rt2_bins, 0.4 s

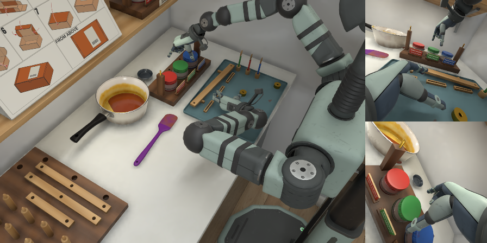R 661 -206 116, 2 -4 -100, 94 34 1, 61, tips 12 -10 103, 13 89 104, 5 37 67, -9 34 55. L 428 -183 50, 38 -83 -40, -91 -42 -1, 79, tips 12 7 104, 19 -82 106, 6 -86 105, -8 -34 55. Base. Camera 117 731 971, 32 -57 -76, -85 -52 3

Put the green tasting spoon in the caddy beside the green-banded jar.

0 120 122 130 128 128 128 80 128 132 129 128 124 129 127 127 125 128 128 128 128 128 128 128 128 128 4 128 128 128 128 128 128 128 128 128 128 128 128 128 128 128
